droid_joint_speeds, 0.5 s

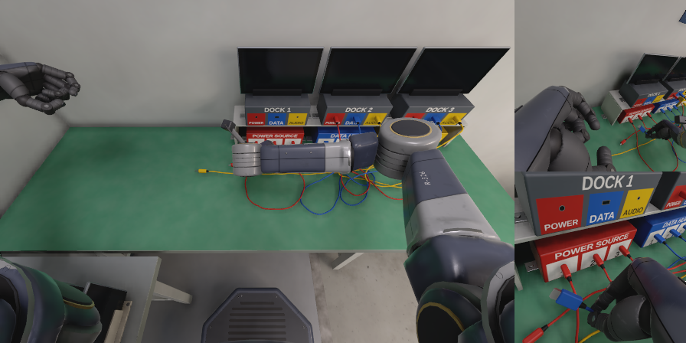R joints 8 78 -102 88 36 -89 145, 542 5 874, 32 28 -91, 66 -75 -1, 0, tips 16 41 125, 17 52 126, 6 45 63, -10 43 56, -22 42 51. L joints 67 72 -35 62 107 -103 9, 479 386 1139, -16 -82 -56, -98 19 0, 12, tips 18 -28 107, 17 -66 108, 6 -43 74, -10 -40 66, -21 -39 59. Torso joints 555. Base. Head 0 54. Camera 107 2 1407, 59 0 -81, 0 -100 0

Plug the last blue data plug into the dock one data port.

[0.06, 0.07, -0.06, 0.22, -0.01, 0.13, -0.13, 1.00, 0.000, 0.000, 0.000, 0.000, 0.000, 0.000, 0.000, 0.000, 0.000, 0.000, 0.000, 0.000, 0.000, 0.000, 0.000, 0.00, 0.00, 0.00, 0.00, 0.00, 0.00, 0.00, 0.88, 0.000, 0.000, 0.000, 0.000, 0.000, 0.000, 0.000, 0.000, 0.000, 0.000, 0.000, 0.000, 0.000, 0.000, 0.000, -0.001, 0.000, 0.000, 0.000, 0.00, 0.00]
